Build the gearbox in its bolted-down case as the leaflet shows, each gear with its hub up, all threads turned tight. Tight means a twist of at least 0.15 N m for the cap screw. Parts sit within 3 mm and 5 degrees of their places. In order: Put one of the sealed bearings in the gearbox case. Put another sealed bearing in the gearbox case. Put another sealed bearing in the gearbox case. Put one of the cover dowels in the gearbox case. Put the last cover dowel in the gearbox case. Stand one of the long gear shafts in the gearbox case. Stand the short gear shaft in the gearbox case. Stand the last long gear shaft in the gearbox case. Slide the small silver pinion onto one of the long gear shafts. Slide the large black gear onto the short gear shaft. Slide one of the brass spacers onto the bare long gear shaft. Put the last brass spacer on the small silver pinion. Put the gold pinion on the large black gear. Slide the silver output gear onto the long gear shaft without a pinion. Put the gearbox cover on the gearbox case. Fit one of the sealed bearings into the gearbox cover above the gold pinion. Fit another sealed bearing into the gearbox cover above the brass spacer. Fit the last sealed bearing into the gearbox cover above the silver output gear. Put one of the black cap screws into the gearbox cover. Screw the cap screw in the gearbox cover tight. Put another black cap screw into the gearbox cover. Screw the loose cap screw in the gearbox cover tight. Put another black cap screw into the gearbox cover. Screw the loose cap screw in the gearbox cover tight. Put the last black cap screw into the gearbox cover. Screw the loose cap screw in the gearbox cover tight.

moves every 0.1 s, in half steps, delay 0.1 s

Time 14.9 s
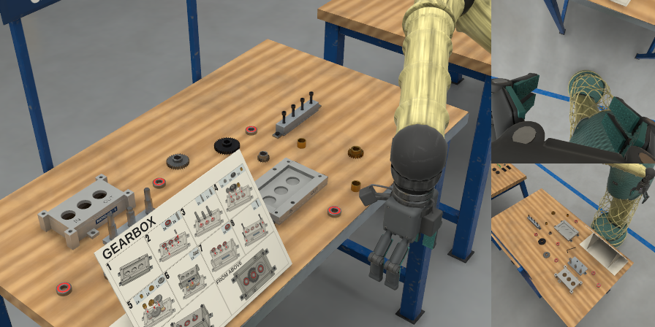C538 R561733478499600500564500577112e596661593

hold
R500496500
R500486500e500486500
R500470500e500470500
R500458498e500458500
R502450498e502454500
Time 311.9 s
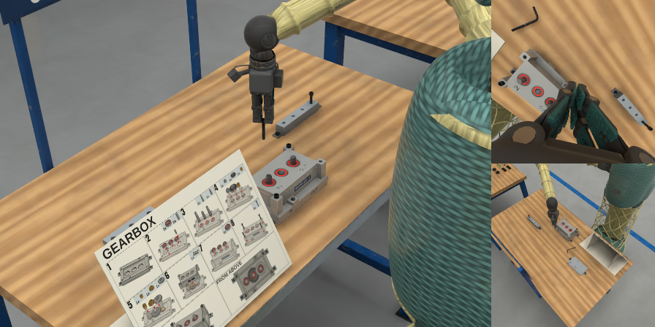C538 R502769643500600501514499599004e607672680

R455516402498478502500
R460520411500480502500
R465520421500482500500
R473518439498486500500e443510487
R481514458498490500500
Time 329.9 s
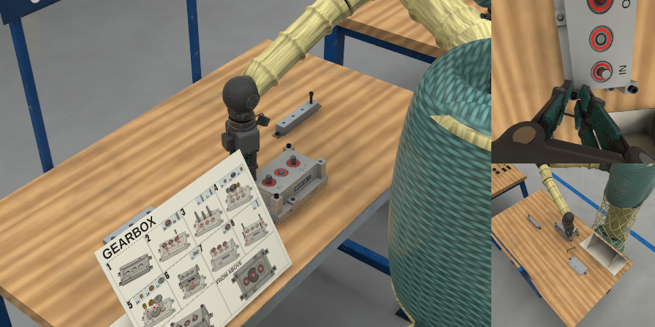C538 R492790616499600501554501416017e583683676

R500500500500400500500e500498500
R500500500500400500500
R500500498500400498500
R500498498500400498500
R500498498500398500500e500498500
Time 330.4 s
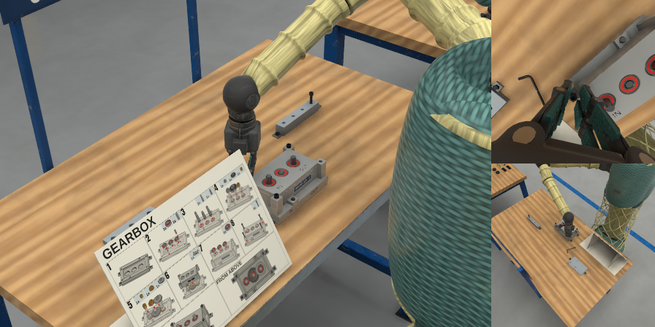C538 R492791616500600501600500494017e582681676

R500500500500398500500
R500500500500400500500
R500500500500400500500e502498500
R498500498500400500500
R498498498500400500500
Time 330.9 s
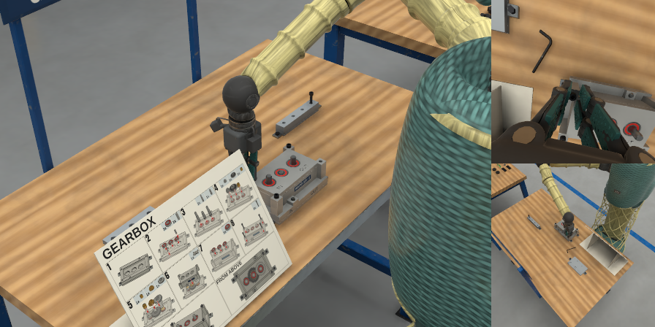C538 R492791616500600501555500583017e582680676

R498498500500400500500
R500500500500410500500e500500500
R500500498500426500483
R500500498500452500500
R500500498500480500500
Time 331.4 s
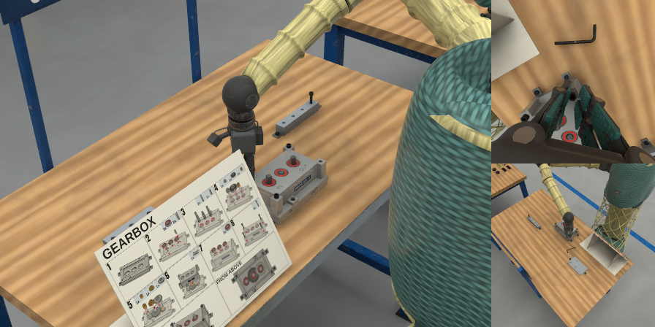C538 R492790616500600501479499598008e581679675

R498500500
hold
hold
R498500500500526500500
R498500500500554500500
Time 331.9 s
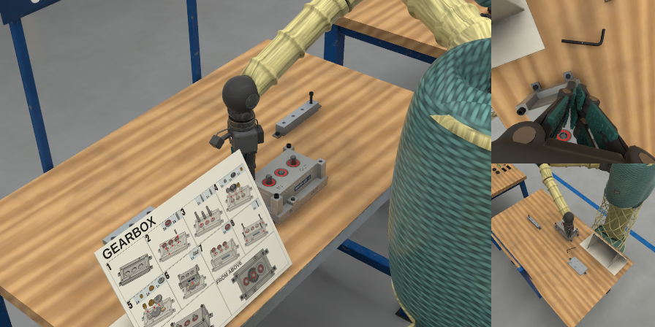C538 R492790616500600500474499597004e581679675

R498500500500578500500e504506502
R498500500502594500500
R498500500502600500500
R498500500500602500500e504508502
R498500500500602502500
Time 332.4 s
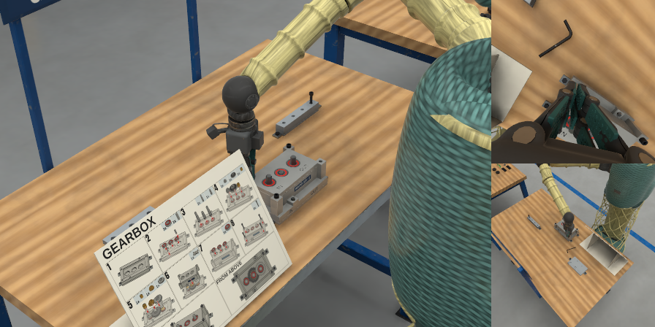C538 R492790616500600501552499585004e581680676

R498500500500602502500
R498500500500602500500e504506502
R498500500500602500500
R498500500500602500500
R498500500500602500500e504508502
